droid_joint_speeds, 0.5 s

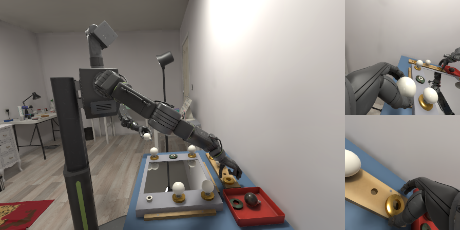R joints 44 60 -76 74 30 -43 81, 530 -472 46, 0 0 -100, 81 -59 0, 65, tips 13 0 105, 20 78 105, 5 78 105, -8 34 56, -18 33 50. L joints 54 58 -118 130 -45 -39 164, 314 50 147, -1 -82 -58, -100 1 0, 43, tips 13 -10 104, 20 -65 106, 5 -65 105, -8 -36 47, -18 -35 43. Torso joints 825. Base. Camera -45 -953 506, 48 85 -20, 87 -50 -4

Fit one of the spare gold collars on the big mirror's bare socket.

[-0.03, -0.06, 0.00, -0.09, -0.03, 0.05, 0.01, 0.27, 0.000, 0.007, 0.001, 0.000, -0.002, -0.001, 0.000, -0.006, 0.000, 0.000, 0.000, 0.001, 0.000, 0.001, 0.001, 0.00, 0.00, 0.00, 0.00, 0.00, 0.00, 0.00, 0.65, 0.000, 0.000, 0.000, 0.000, 0.000, 0.000, 0.000, 0.000, 0.000, 0.000, 0.000, 0.000, 0.000, 0.000, 0.000, 0.000, 0.000, 0.000, 0.000]
